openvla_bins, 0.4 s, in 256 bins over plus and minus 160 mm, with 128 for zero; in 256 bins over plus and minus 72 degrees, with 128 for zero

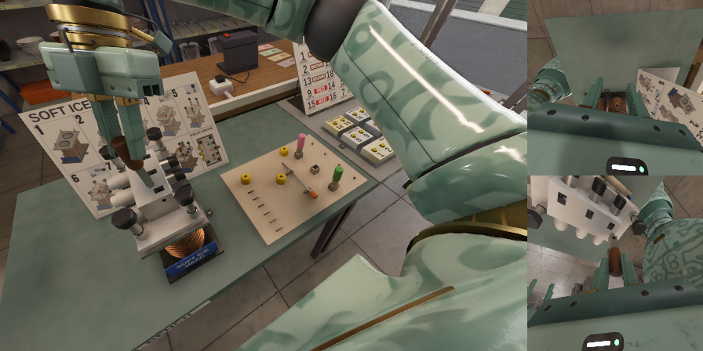R -191 -38 283, -7 88 47, 98 15 -13, 21. L -478 42 288, 1 65 76, -30 -72 62, 41. Base. Camera 518, 0 -65 -76

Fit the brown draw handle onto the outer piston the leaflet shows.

129 129 128 128 120 119 2 128 128 128 128 128 128 94 128 128 128
